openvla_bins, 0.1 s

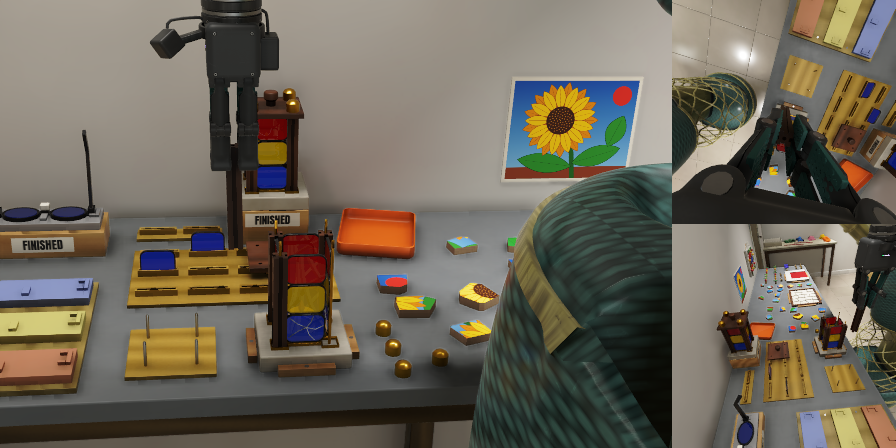R -114 -82 1052, -3 92 39, -14 -39 91, 16. Base. Camera 1426, 3 -92 -40

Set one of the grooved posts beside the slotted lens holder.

119 142 132 128 128 128 19 128 128 128
